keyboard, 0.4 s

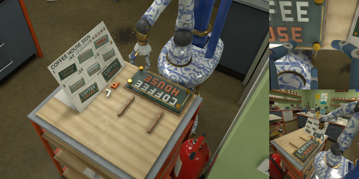R 53 1099 1057, 1 100 -2, -48 2 88, 84, tips 0 -50 146, 44 25 146, -43 25 146. Base. Camera 1209, 1 79 62, 100 -1 0

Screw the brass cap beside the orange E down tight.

> d18 r74 s27 q25 j1
